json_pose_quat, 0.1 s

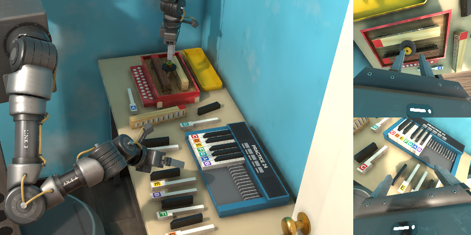R 398 -399 115, 75 18 -63, 49 -79 36, 110. L 637 120 156, 0 0 -100, -53 -85 0, 38. Base. Camera -70 -1461 1223, 33 71 -62, 92 -40 4
{"right": {"position": [0.398, -0.399, 0.115], "rotation": [0.055, 0.846, 0.316, 0.425], "gripper": 0.110}, "left": {"position": [0.637, 0.120, 0.156], "rotation": [0.002, 0.962, -0.274, -0.001], "gripper": 0.038}, "base": [0.000, 0.000, 0.000]}

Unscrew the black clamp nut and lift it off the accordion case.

{"right": {"position": [0.397, -0.399, 0.115]}, "left": {"position": [0.637, 0.121, 0.155], "rotation": [0.001, 0.962, -0.273, 0.000]}}
